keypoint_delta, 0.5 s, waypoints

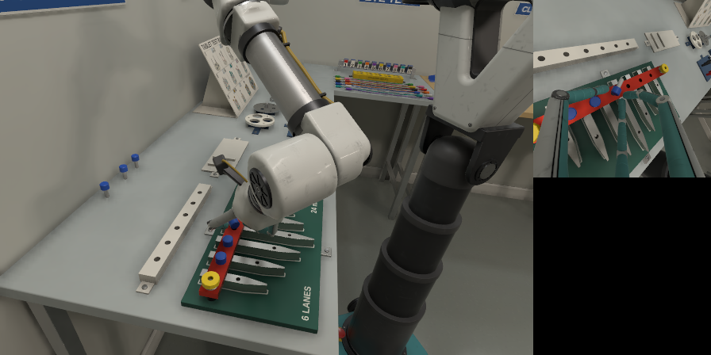R -22 399 470, -20 75 63, 90 -12 43, 22, tips 0 -35 200, 7 4 200, -7 4 200. Base. Camera 473, 4 54 84, 100 -7 0

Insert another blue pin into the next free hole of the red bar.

R495515510505498506497499500t500500500i500500500m500500500 B500500500
